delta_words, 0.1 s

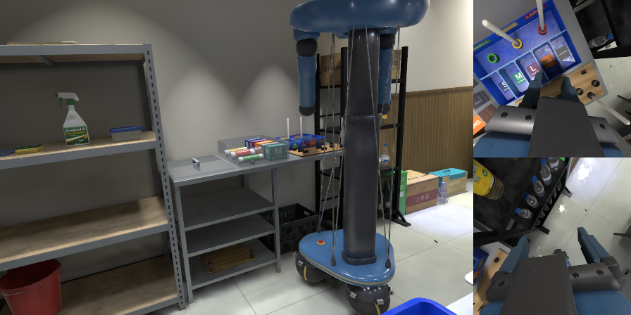R 1003 180 2024, 18 91 38, 90 0 -43, 94. L 507 168 2103, 10 93 35, 96 -1 -27, 39. Base. Camera 1234, -2 22 98, 100 7 0

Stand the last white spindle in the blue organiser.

R right 0 L right 41 down 6 near 41 tipaway 1 cw 9 tipright 1 open 1 B500500500
